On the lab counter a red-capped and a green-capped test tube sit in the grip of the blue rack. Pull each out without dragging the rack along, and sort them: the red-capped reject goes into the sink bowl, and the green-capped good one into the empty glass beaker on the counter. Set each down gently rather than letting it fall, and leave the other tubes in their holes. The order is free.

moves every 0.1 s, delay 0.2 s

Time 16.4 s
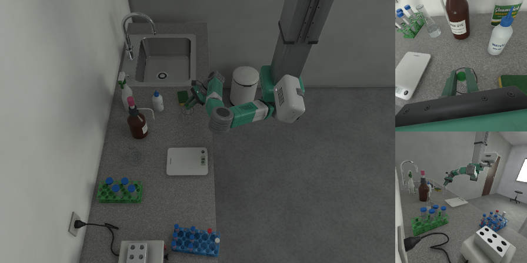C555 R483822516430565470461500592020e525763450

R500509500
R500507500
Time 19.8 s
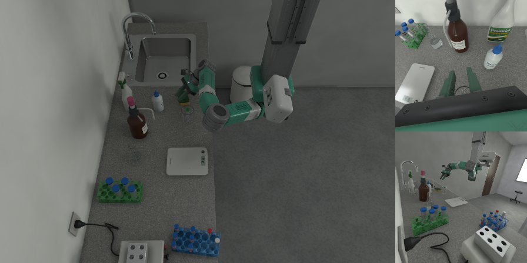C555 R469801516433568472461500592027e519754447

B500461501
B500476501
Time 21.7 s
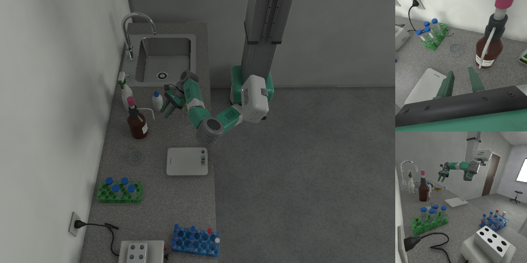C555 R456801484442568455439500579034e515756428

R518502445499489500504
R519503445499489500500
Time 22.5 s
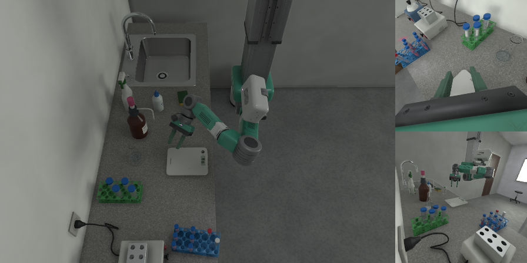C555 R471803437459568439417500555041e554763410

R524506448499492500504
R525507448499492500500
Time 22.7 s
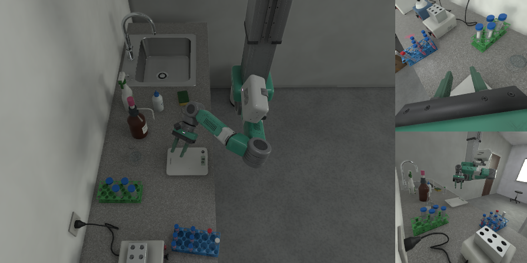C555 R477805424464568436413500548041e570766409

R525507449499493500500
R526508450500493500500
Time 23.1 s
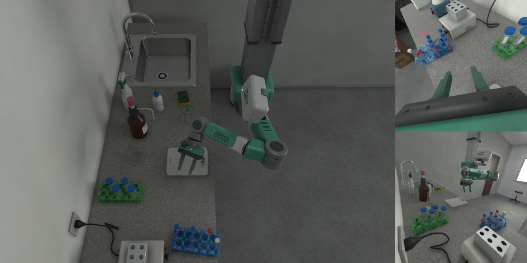C555 R486807405470567432408500540045e583770410

R527509452499494500500
R528509452500495500500e526508510
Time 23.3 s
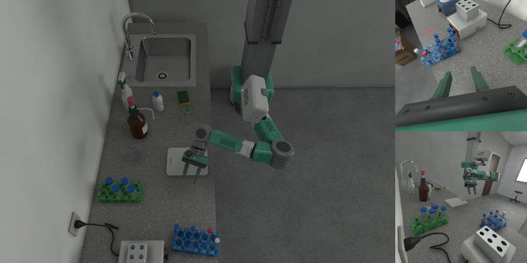C555 R492809394474568431407500536045e591773412

R528510453500495500500e525506510
R529510454499496500500
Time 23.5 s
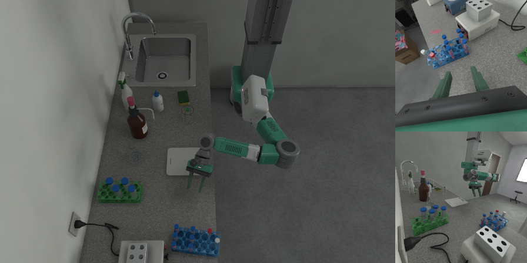C555 R499811381477567430405500531045e600776415

R526510458499497500500
R523508463500497501500
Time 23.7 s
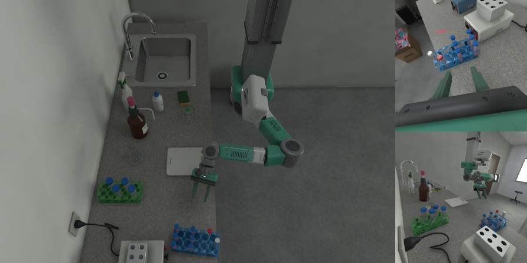C555 R503813373479568429404500528045e602776416

R519507470500497501500
R514505479
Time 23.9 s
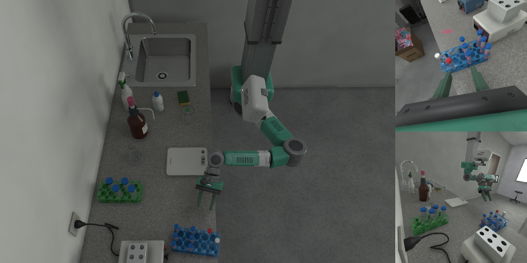C555 R510816362481567428403500526045e607779418

R509503487
R504501494
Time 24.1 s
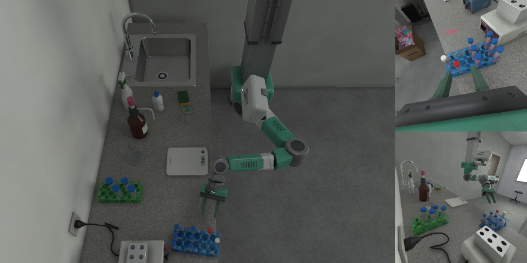C555 R513817358482567428403500524045e608780419

hold
R499500500
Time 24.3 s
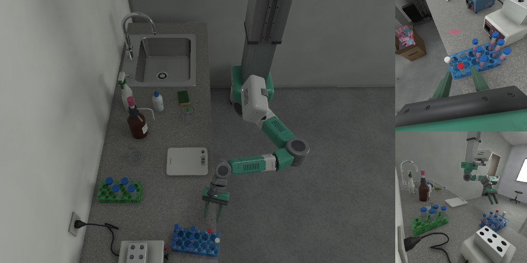C555 R516818354482567428403500524045e610781419

hold
hold
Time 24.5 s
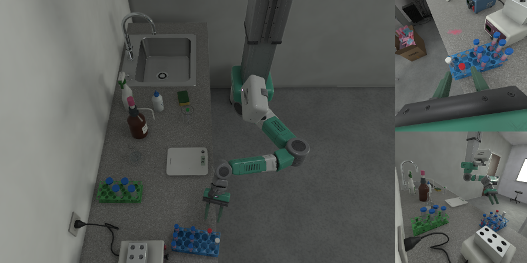C555 R516818354482567428403500524045e610781419

R499503498
R499507495
R498512491499499500500
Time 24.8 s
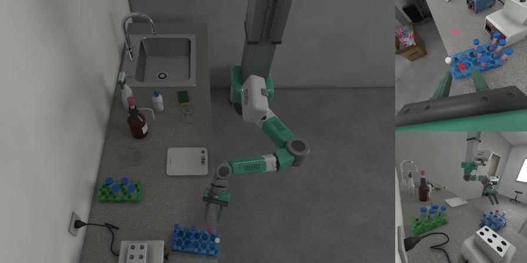C555 R516818354482567428403500524045e610781419

R497516487
R496517485
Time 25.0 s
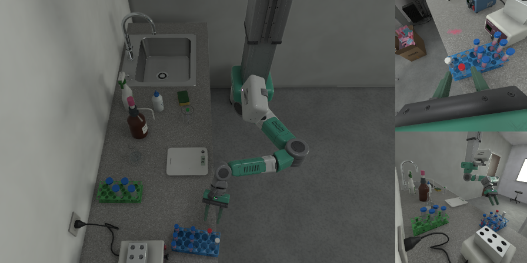C555 R515821352483567428403500523045e609783419

R496516486
R497514488
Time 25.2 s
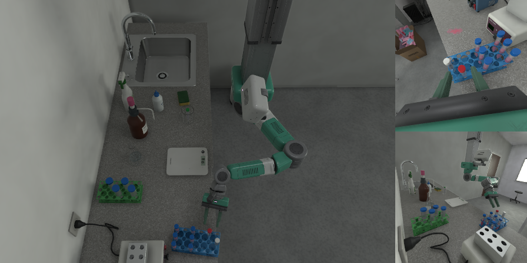C555 R514824349483566427403500523045e607785418

R498511490
R498508492
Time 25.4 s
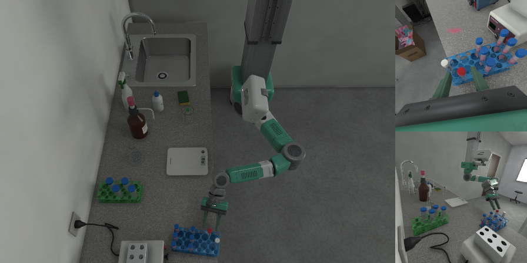C555 R514827346483566427403500523045e606787417

R499506494
R499503497
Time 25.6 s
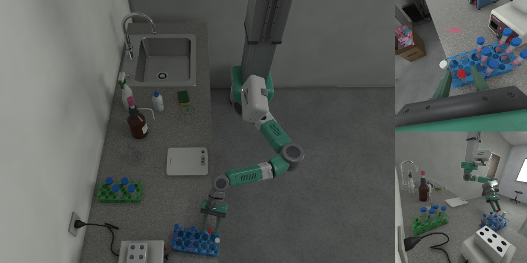C555 R513829345483566427403500523045e605788417

R500501499
hold
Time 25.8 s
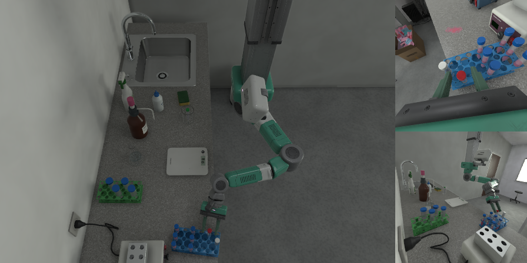C555 R513830344483566427403500523045e604789416

R501499500500500499469
hold
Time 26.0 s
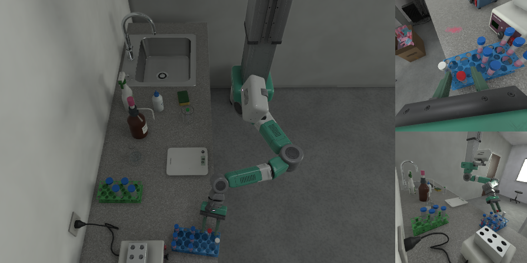C555 R513830343483566427403500523045e604789416

R500500500500500500500
hold
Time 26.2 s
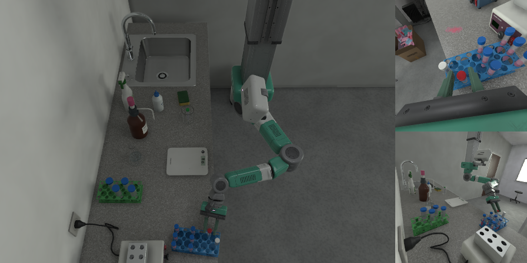C555 R513830343483567427403501523020e604788416

hold
R500500500500500500493
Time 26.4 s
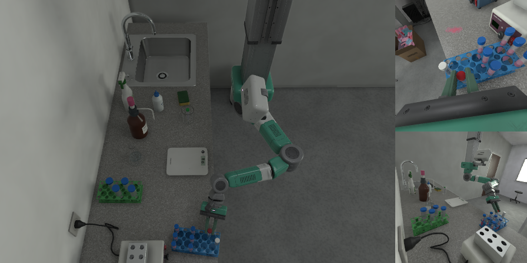C555 R513830343483566427403500523020e604788416

R500500500500500500504
hold
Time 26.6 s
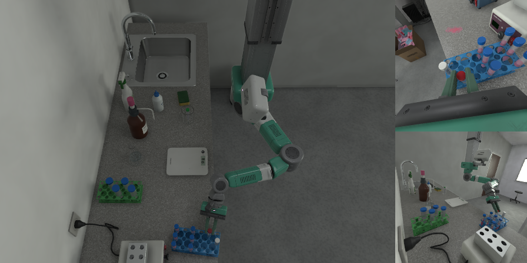C555 R513830343483566427403500523020e604788416

hold
hold
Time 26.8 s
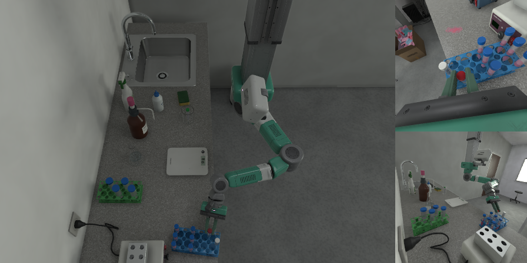C555 R513830343483566427403500523020e604788416

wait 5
R501496500
R501491500
R500485500
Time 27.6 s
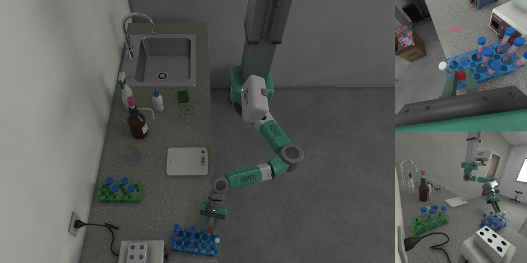C555 R513830343483566427403500523020e604788416

R499480500
R500476500
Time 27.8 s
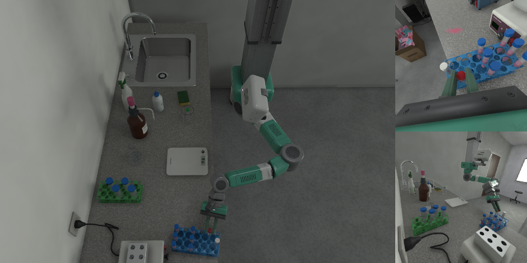C555 R514827343483566427403500523020e605787416

R500474500
R500469500
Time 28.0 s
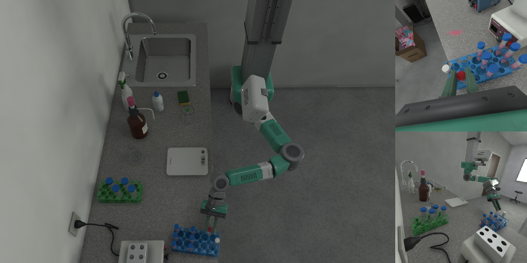C555 R513824344483566427403500523020e604785416

R500463500e497477501
R500464499e498476502
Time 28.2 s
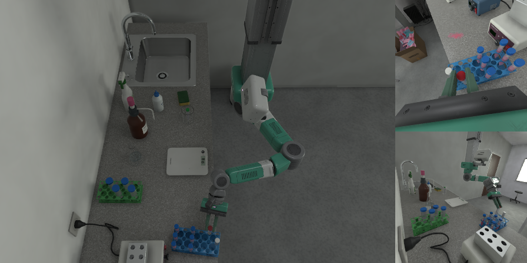C555 R513819344483566427403500523020e604782416

R500468500
R500477500
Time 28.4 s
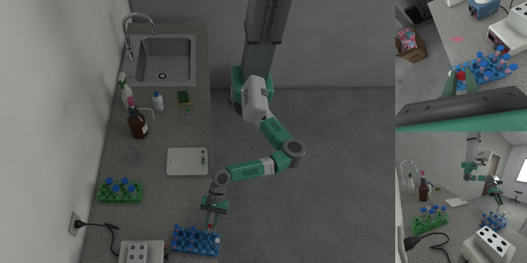C555 R513811344483566427403500523020e604778417

R500486500
R500494500
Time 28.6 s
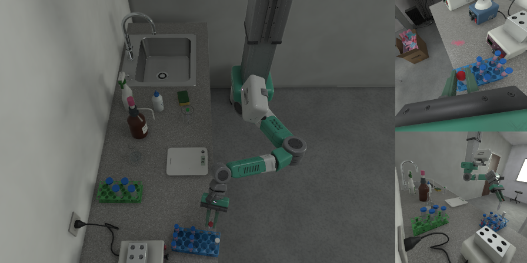C555 R513804343483567427403500523020e604774417

R500498500
hold
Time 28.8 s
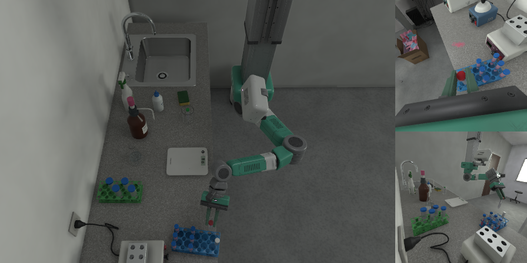C555 R513801343483567427403500523020e603772417

hold
R496499505500502500500
R490497511500504500500
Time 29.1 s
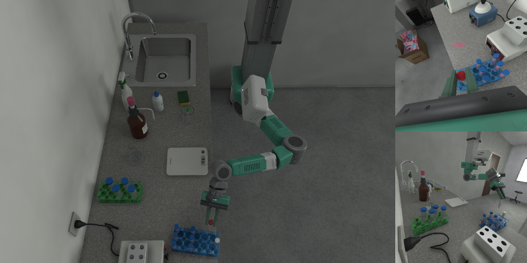C555 R513800344483566427403500523020e603772417

R484495518500507500500
R478492526500510500500
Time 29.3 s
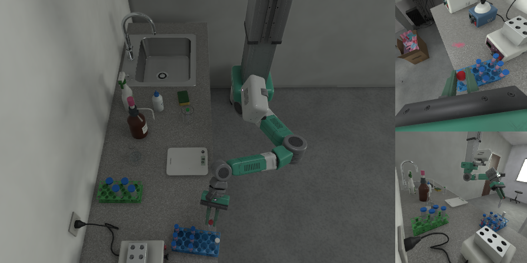C555 R513800344483566427403500524020e603772417

R471490538501514500500
R465489549501516500500
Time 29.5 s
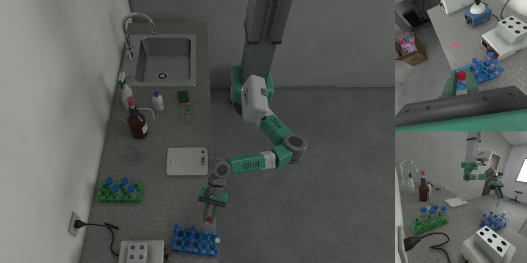C555 R509799349478566428405501530020e603771417

R462489557500517500500e494491499
R462489562500517500500
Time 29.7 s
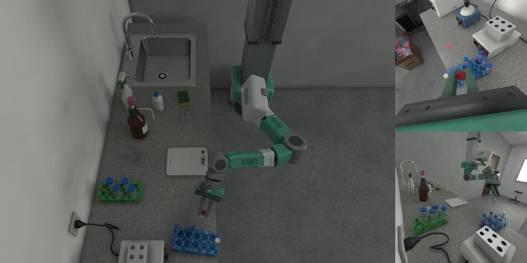C555 R504797355473566431407500537020e603771417

R464489565501517500500
R467490565501516500500
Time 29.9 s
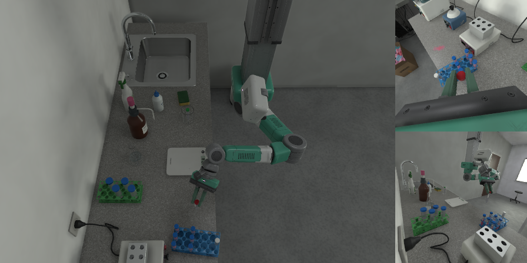C555 R496795367465566434412501548020e602769417

R469492568501515500500
R471493569501514500500e479486496
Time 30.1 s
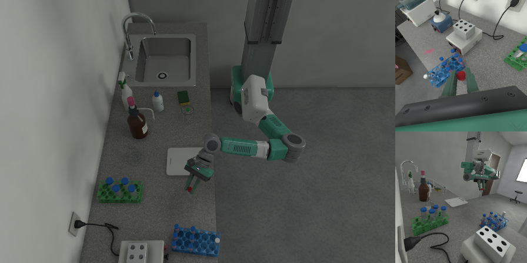C555 R487792383455567440420500560020e598766416

R473494569501513500500
R474495570500513500500
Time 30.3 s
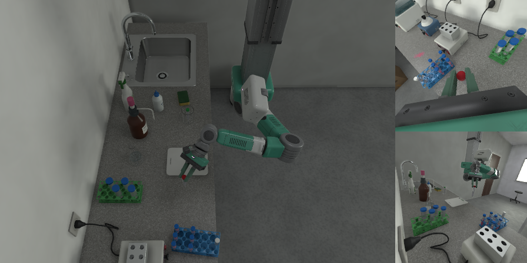C555 R482790394451567444425500566020e596765415

R476497571501512500500
R478498571501511499500
